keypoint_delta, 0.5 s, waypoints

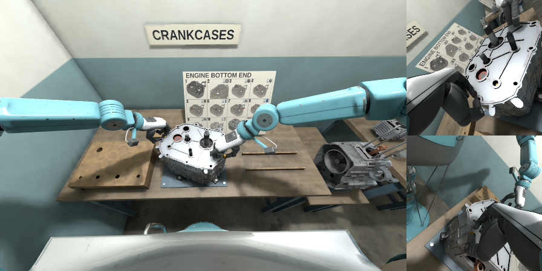R 79 471 260, 1 100 0, -100 1 -8, 8, tips 18 31 107, 18 63 108, 6 44 75. L -176 471 350, 1 100 0, -72 1 -70, 3, tips 17 -31 106, 19 -54 103, 7 -43 74. Base. Camera 654, 0 79 61, 100 0 0

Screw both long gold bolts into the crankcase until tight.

R502502501487500516513500484t500501500i500500500m500500500 L507502512515499473481500524t500500500i494463510m500500500 B500500500
